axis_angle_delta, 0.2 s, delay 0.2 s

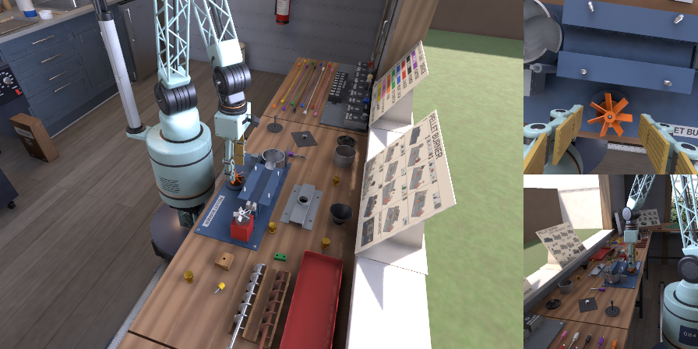R -214 -362 93, 0 0 -100, -100 1 0, 82. Base. Camera -1009 -691 823, 72 20 -66, 30 -95 3

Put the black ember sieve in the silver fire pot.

position: 0.0 0.0 2.1; rotation: 0.86 -0.50 0.00 0.2
base: 0.0 0.0 0.0
